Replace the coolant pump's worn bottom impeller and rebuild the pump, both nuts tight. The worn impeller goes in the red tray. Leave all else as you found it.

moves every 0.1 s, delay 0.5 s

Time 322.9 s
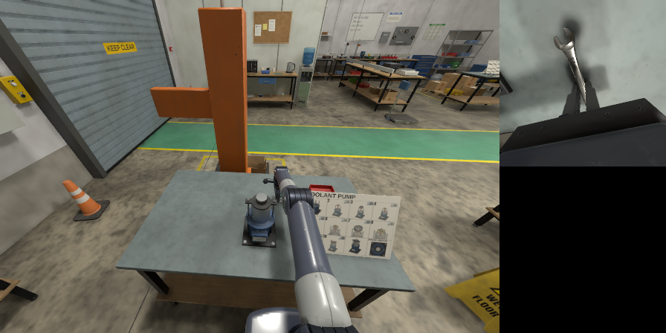C538 R546703424500600500499500600013e544614345

R481446483500474500500
R480448483499473500500
R480447483499473500500
R480446483500473501500
R480448482500473501500
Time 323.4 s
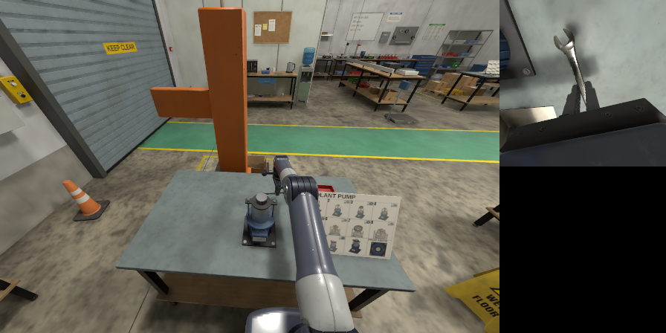C538 R543683421500600500484500599013e542596341

R478449481499470500500
R475451479499467500500
R471456475500462500500
R468463472500457500500
R464475469499451500500
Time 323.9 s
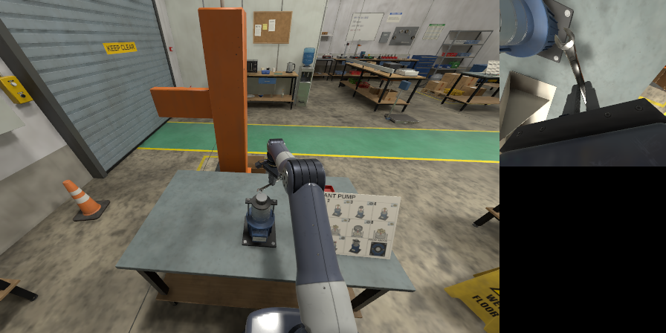C538 R532653412500600501438500579013e537572331

R461488467499448500500
R459497466500446500500
R460502466500446500500
R461505466500446500500
R462507466500447501500
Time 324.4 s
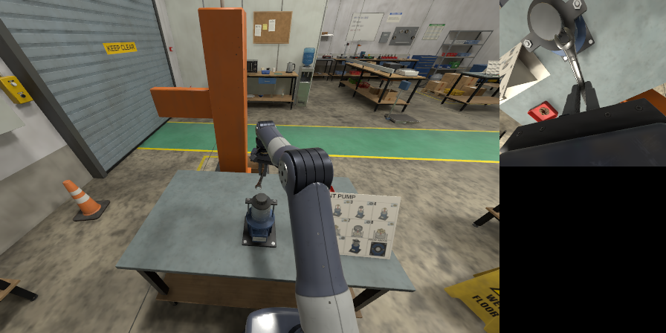C538 R517629400500600501402500521013e531557318

R461508466499447501500
R461511466499447500500
R470519472500455500500
R481525480500467500500
R492525490500481501500
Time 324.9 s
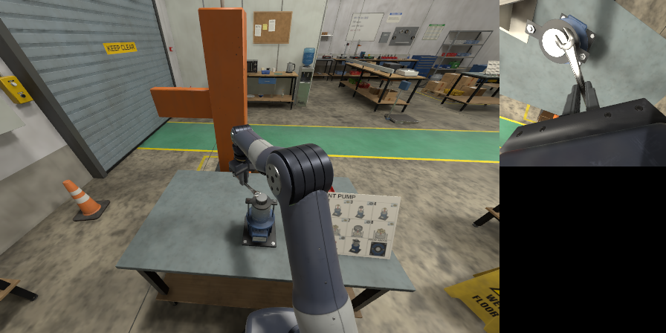C538 R494628382501600500432501427013e523549305

R500521497
R503512500
hold
R501499499500500500500
hold
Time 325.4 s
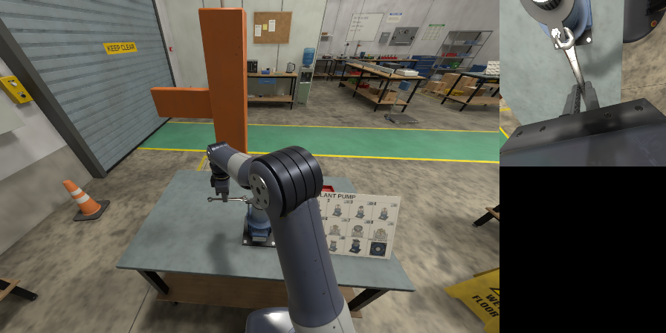C538 R476637367501600500513500401013e516547300

hold
hold
hold
R502499500
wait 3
R503499501
R506499503
R507498505
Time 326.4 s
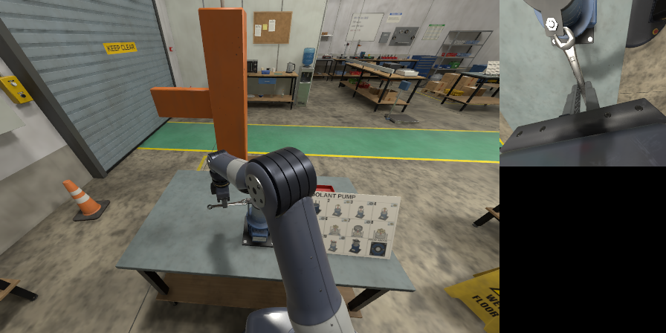C538 R476643366500600500518500402013e515548301

R507498505
R509499505501498499500
R511500506
R513500506
R511500503
hold
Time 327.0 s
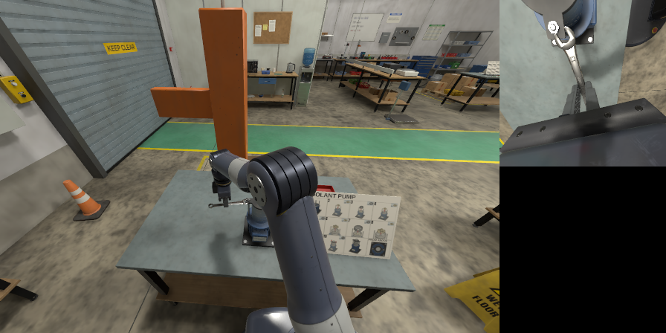C538 R477643367499600499517499401013e516548302

R502499500
hold
hold
hold
R501499507500509500500
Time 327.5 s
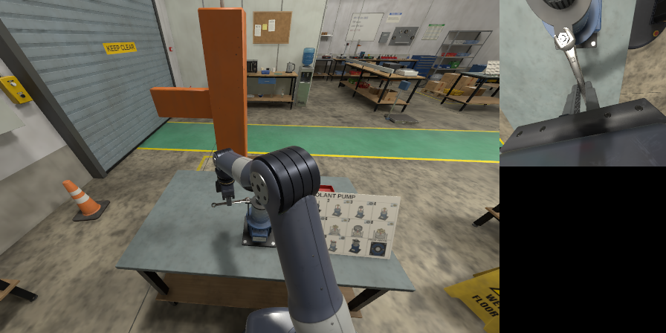C538 R480643369500600500519500402013e517548302

R500499513500518500500
R501500516500521500500
R502500516501521500500
R503500516501521500500
R504499516501521500500
R505499516501522500500
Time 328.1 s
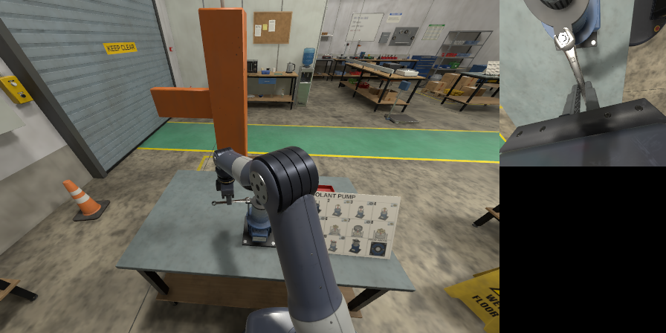C538 R480643371500600499509499400013e517549303

R506499515501521500500
R507499515501521500500
R509500515501521500500
R510499514501521500500
R511499513501521500500
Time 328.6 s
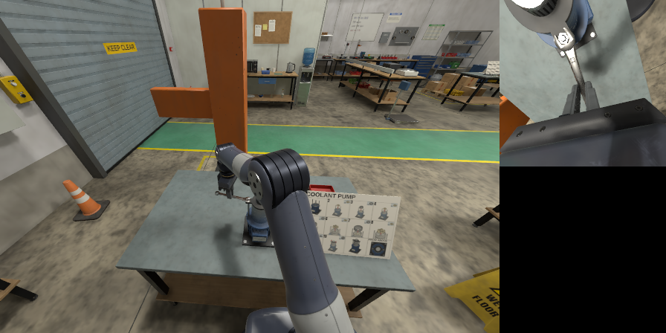C538 R481643380500600499469499405013e516554309

R512499513501522500500
R513499512501522500500
R513499511501521500500
R514499510501520500500
R513499508501518500500
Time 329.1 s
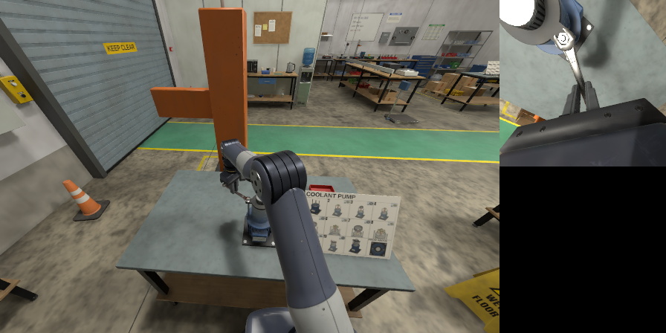C538 R485643387500600499434499425013e517558314

R510499506501514500500
R509499505501512499500
R510499505501512499500
R510499505501513500500
R511499505501513500500
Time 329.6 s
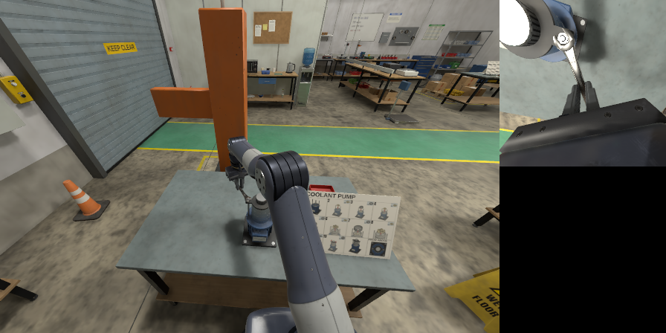C538 R491643392500600499411499455013e519560317

R511499504502512499500
R511499504502512499500
R511499503501513499500
R511499503501513500500
R511499502501513500500
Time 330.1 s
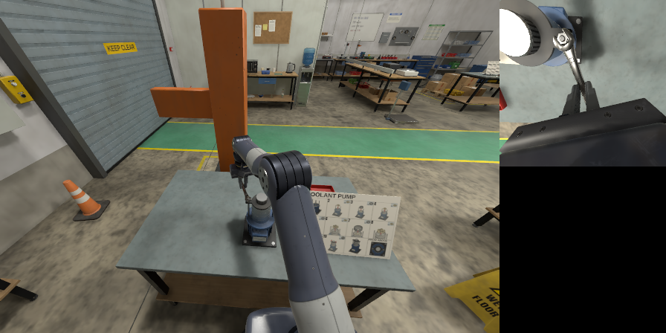C538 R495643394499600499403499475013e521560318

R511499502501512499500
R508499502501508499500
R506499502
hold
hold
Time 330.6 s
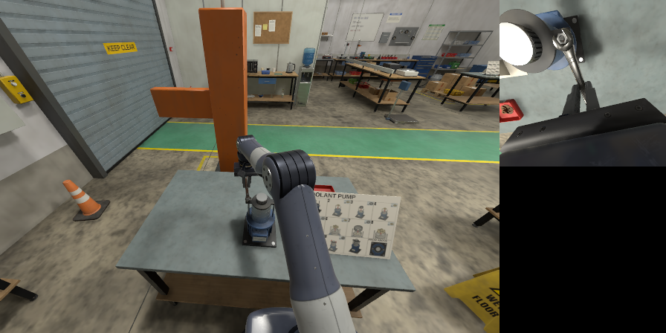C538 R499643395499600499400499495013e523560318

R502500501501499499500
R499500502501495499500
R497500503501495499500
R496499506501495500500
R495499510
R496496511
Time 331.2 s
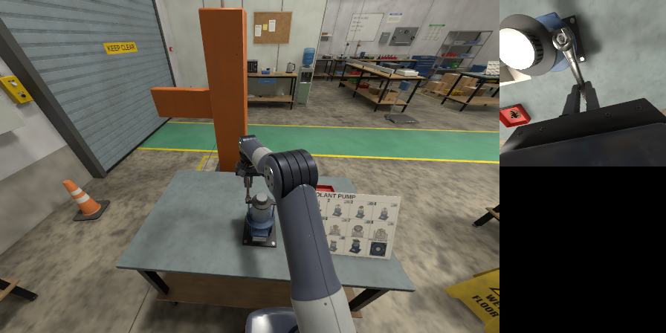C538 R501643395499600499400499502013e524559318

R497484509
R501471506500503500500
R517467496500515500500
R535471486500528500500
R547477478500536500500
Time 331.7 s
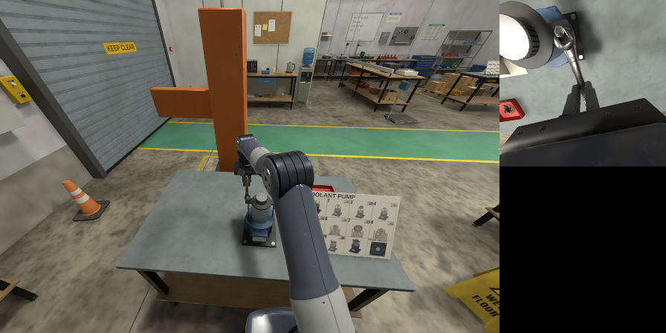C538 R499643398500600500400500494013e523562320

R551484474500539500500
R553490473500541500500
R552494474500541500500
R553500473499541500500
R552505473499541500500
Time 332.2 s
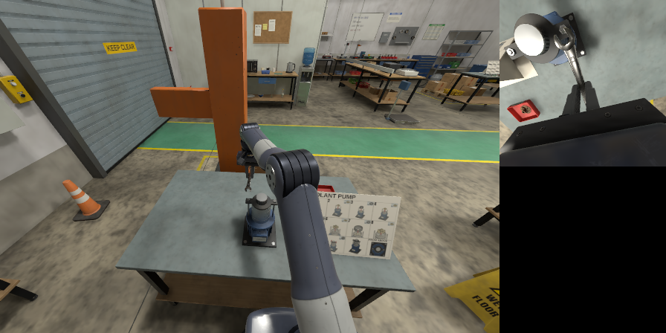C538 R505630398500600500401500517013e527558317

R551509474500540499500
R550513474500539499500
R540521478500533500500
R526528484500524500500
R511527491500512499500
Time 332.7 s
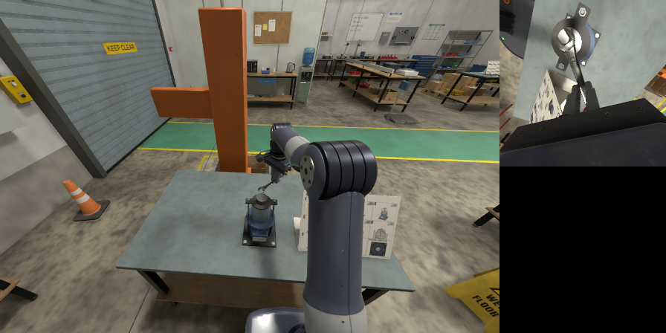C538 R534626384499600500442500581013e540544303

R501522495
R498512498500500500500
hold
R500499499
hold
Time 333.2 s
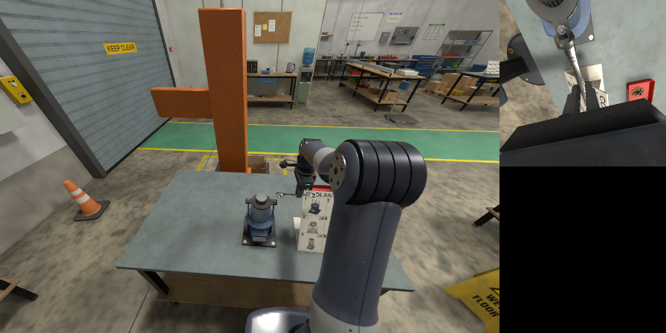C538 R555635373499600500499500600013e548541297

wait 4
R500500499
hold
hold
hold
R496499500
R493499501500499500500
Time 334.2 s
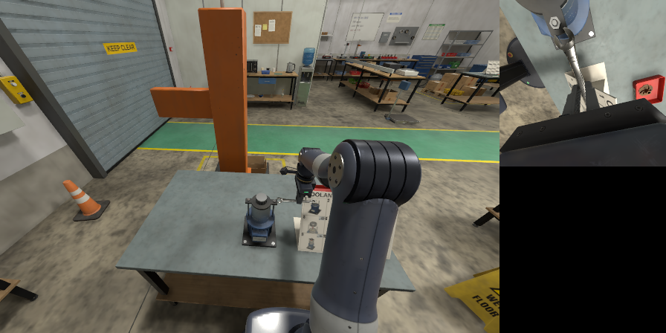C538 R556643371500600500506500600013e548542299

R492499500500498500500
R493499498
R490499497
R494499498
R497500499
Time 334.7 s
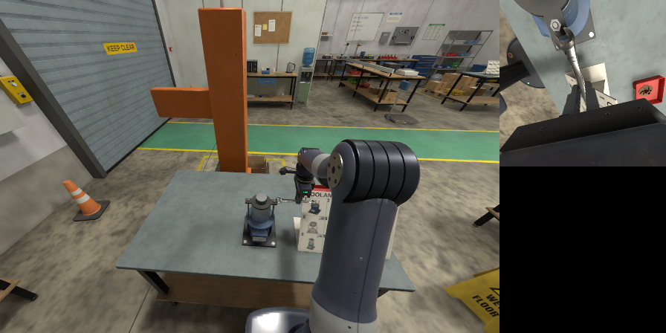C538 R556643371500600500506500600013e548542299

hold
hold
hold
R499499492500510500500
R499499486500519500500
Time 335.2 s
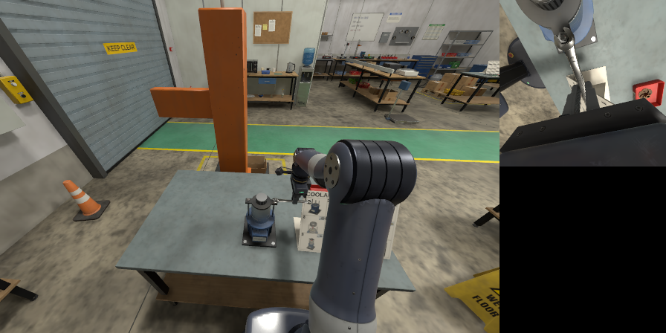C538 R552643371500600500504500600013e546542299

R497499483500522500500
R496499482500522500500
R494499482499523501500
R493499483499523501500
R492499483499523501500
R491498484499522501500
